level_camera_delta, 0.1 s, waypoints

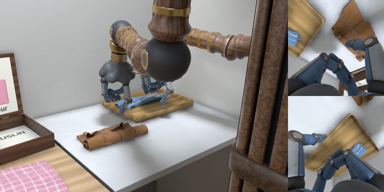R 54 418 1240, -10 99 12, -63 -16 76, 84, tips 0 -59 176, -25 0 112, 0 44 179, 16 0 148. L -102 416 1113, -10 99 13, 62 16 -77, 75, tips 0 50 179, -25 0 113, 0 -45 179, 16 0 148. Camera 516, 1 32 95, 100 -3 0

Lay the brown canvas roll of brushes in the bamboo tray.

R476503408499500500501t500500501i500500501m500500500r503500497 L468504406499500500499t500500500i499500501m500500500r504500496
